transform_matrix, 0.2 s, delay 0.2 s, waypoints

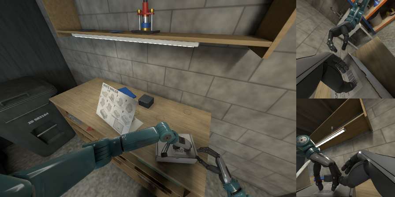R 392 -196 132, 46 84 -29, 72 -16 68, 19, tips 15 30 125, 21 64 125, 4 63 125. L 425 -111 89, 19 -3 -98, -12 99 -5, 39, tips 11 -20 124, 21 -74 126, 4 -73 126. Base. Head 11 37. Camera 113 18 673, 78 16 -60, 20 -98 0
right matrix: -0.517 0.720 0.463 0.392 0.525 -0.160 0.836 -0.196 0.676 0.675 -0.295 0.132; gripper: 0.019; thumb: 0.015 0.030 0.125; index: 0.021 0.064 0.125; middle: 0.004 0.063 0.125
left matrix: -0.975 -0.123 0.187 0.425 -0.130 0.991 -0.028 -0.111 -0.182 -0.051 -0.982 0.089; gripper: 0.039; thumb: 0.011 -0.020 0.124; index: 0.021 -0.074 0.126; middle: 0.004 -0.073 0.126
base: 0.000 0.000 0.000
head: 0.201 0.650

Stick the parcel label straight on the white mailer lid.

right matrix: -0.518 0.719 0.463 0.396 0.523 -0.162 0.837 -0.269 0.677 0.676 -0.293 0.165; gripper: 0.020; thumb: 0.015 0.029 0.124; middle: 0.004 0.063 0.124
left matrix: -0.976 -0.128 0.174 0.463 -0.133 0.991 -0.018 -0.104 -0.170 -0.040 -0.985 0.082; gripper: 0.042; thumb: 0.022 -0.017 0.125; index: 0.021 -0.073 0.126
base: 0.000 0.001 0.000
head: 0.200 0.652
